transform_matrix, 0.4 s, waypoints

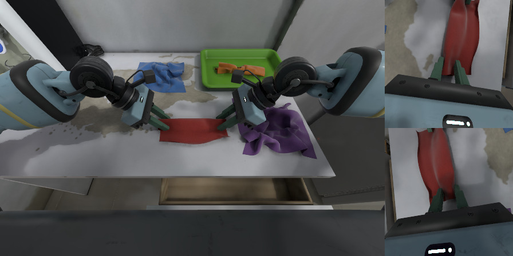R 482 -92 141, -1 59 -81, 100 1 -1, 27. L 482 85 142, -1 -59 -81, -100 0 1, 26. Base. Head 0 57. Camera 234 0 496, 54 0 -84, 0 -100 0
right matrix: 0.004 1.000 -0.014 0.482 0.807 0.005 0.590 -0.092 0.590 -0.014 -0.807 0.141; gripper: 0.027
left matrix: 0.006 -1.000 -0.006 0.482 -0.809 -0.001 -0.587 0.085 0.587 0.009 -0.809 0.142; gripper: 0.026
base: 0.000 0.000 0.000
head: -0.002 1.001

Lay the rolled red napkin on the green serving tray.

right matrix: 0.004 1.000 -0.014 0.482 0.807 0.005 0.590 -0.092 0.590 -0.013 -0.807 0.141; gripper: 0.025
left matrix: 0.006 -1.000 -0.006 0.482 -0.809 -0.001 -0.588 0.085 0.588 0.008 -0.809 0.141; gripper: 0.025
head: -0.004 0.999
